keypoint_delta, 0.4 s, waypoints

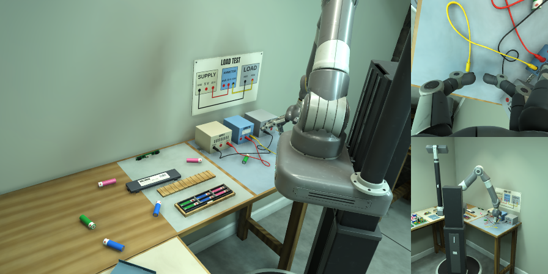R 425 681 1300, -14 99 8, -86 -16 48, 14, tips 0 -20 158, 30 124 157, 0 17 161, -30 124 157. Base. Camera 753, 3 47 88, 100 -6 0

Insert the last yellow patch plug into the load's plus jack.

R509504493510500494522505498t500500500i500500500m500500500r500500500 B500500500
